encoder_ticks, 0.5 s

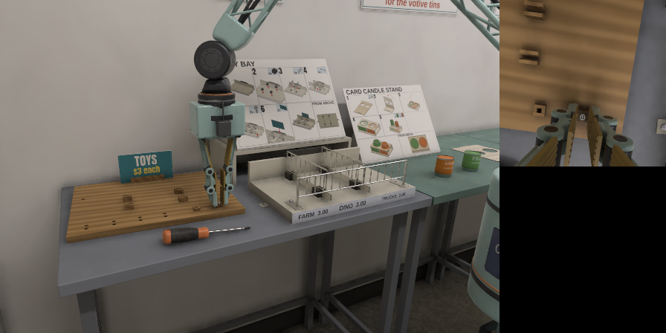R joints 33 43 100 0 37 61, 698 -430 47, 0 0 -100, -100 7 0, 15. Torso joints 126. Base. Camera 1006 392 411, -41 -86 -31, -90 43 0
2421,2541,3187,2050,2465,2743,15,126,0,0,2048

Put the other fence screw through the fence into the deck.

2421,2541,3187,2050,2464,2744,0,126,0,0,2048
